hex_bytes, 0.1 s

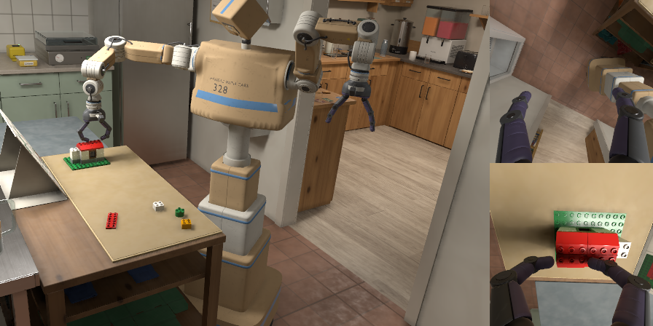R -574 735 1863, -1 100 0, -81 -1 -58, 47, tips 0 -33 130, 0 31 131. L 396 448 1496, 0 100 0, -93 0 36, 126, tips 0 75 146, 0 -74 147. Base. Camera 831, 3 38 92, 100 -9 0

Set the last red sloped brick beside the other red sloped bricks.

7E17FF7DD8008008009BF800800800800800800800800800800800800000800800800800800800800800800
